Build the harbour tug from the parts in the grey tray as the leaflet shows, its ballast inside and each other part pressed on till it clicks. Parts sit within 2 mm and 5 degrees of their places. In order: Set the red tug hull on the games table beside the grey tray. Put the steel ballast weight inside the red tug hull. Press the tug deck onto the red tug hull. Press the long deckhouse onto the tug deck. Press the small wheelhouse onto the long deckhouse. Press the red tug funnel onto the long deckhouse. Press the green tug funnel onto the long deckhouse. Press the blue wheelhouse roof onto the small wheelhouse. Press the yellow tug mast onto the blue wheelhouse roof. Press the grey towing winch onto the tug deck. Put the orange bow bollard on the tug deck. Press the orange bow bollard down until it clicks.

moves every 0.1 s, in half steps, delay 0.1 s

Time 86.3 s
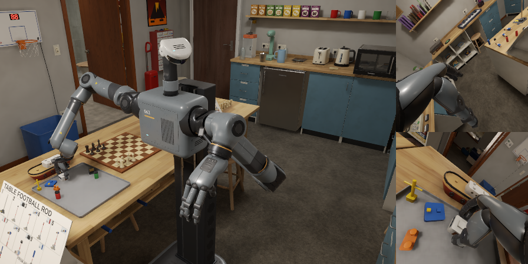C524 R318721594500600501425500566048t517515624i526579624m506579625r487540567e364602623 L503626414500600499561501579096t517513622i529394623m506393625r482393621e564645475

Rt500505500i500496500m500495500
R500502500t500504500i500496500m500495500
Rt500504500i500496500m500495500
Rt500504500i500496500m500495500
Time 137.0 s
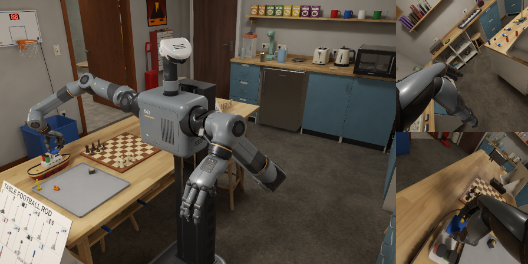C524 R297697624492599490550512586034t517521624i526571625m506571624r486543556e363602622 L503626414500600499561501579096t517513622i529394623m506393625r482393621e564645475

R502506501497496501500t502525493
R500506500
R500506500
R500506500
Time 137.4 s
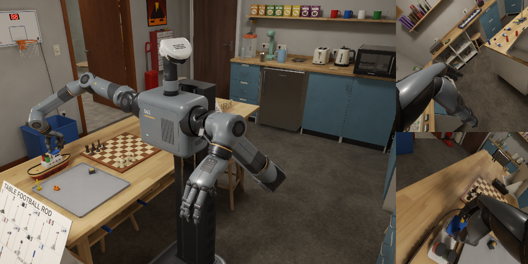C524 R297698624491599489548514587034t516521624i526571625m506571624r486543556e363602622 L503626414500600499561501579096t517513622i529394623m506393625r482393621e564645475

R500506500
R501506498 L500500500
hold
hold
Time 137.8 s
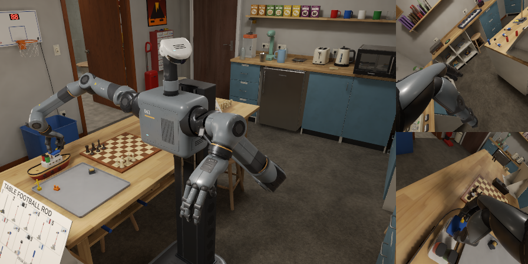C524 R297699624491599489548514587034t516521624i526571625m506571624r486543556e363602622 L503626414500600499561501579096t517513622i529394623m506393625r482393621e564644475

R500506500
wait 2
R500508500t505536487i499484496m500485495
R500510500t506540484i499482495m500482494
R500512500t506542483i498479494m500480493
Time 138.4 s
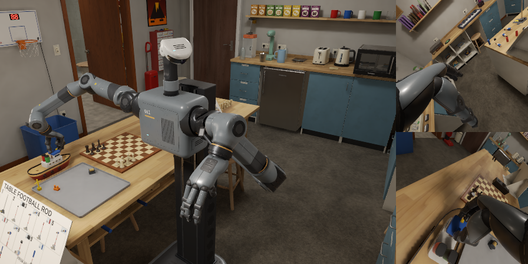C524 R297699624491599489548514586033t516521624i526571625m506571624r486543556e363602622 L503626414500600499561501579096t517513622i529394623m506393625r482393621e564645475

R500514500t506543482
R501518498t506542483
R501522498
R501526498
